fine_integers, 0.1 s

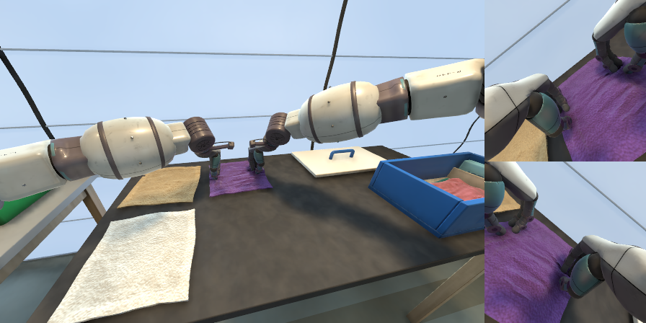R 875 -206 21, 0 -1 -100, 99 17 0, 12, tips 22 47 150, 30 78 152, 6 80 153. L 873 -20 21, 0 0 -100, -99 15 0, 15, tips 23 -45 151, 30 -77 153, 6 -82 153. Base. Head -11 29. Camera 275 -18 406, 86 -17 -48, -20 -98 0
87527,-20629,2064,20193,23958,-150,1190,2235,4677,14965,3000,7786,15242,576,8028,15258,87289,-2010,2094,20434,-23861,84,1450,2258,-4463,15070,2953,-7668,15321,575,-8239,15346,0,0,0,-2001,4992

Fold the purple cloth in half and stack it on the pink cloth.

87503,-20673,1828,20198,23980,-184,0,2435,6277,14365,2894,6645,14834,576,7228,15058,87224,-1978,1705,20427,-23827,18,0,2358,-5663,14670,2949,-6735,15003,576,-7588,15181,0,-18,-2,-2013,4993
